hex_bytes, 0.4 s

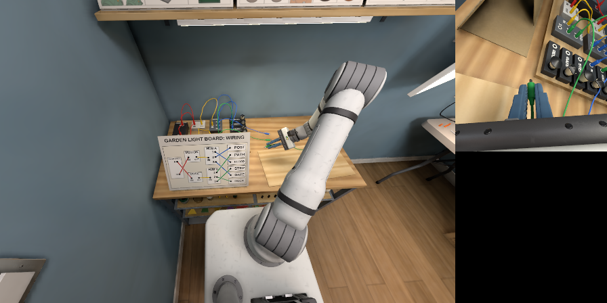R 234 661 530, -76 65 6, -31 -44 84, 11. Base. Camera 772, 0 80 59, 100 0 0

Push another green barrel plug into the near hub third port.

89B96F73165960F264FFF800800800
